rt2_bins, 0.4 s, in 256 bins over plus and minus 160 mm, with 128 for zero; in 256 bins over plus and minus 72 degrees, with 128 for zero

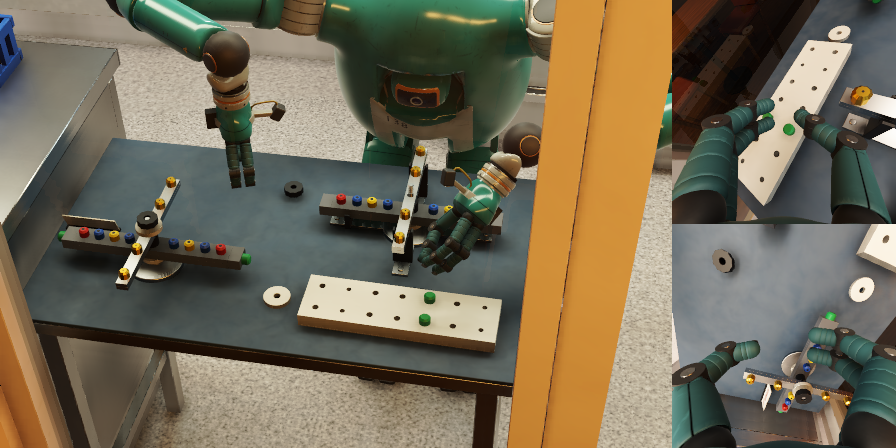R 459 -263 152, 0 0 -100, 94 34 0, 47, tips 0 -33 129, 12 32 131, -12 31 131. L 568 74 101, 58 -56 -59, -81 -45 -37, 21, tips 0 20 145, 12 -18 147, -12 -18 146. Base. Camera 1830 212 1303, -73 -17 -66, -19 98 -4

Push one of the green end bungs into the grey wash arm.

0 128 128 128 128 128 128 159 128 128 128 128 128 128 128 128 128 135 130 105 115 125 132 213 128 128 128 128 128 128 128 128 128 128 128 128
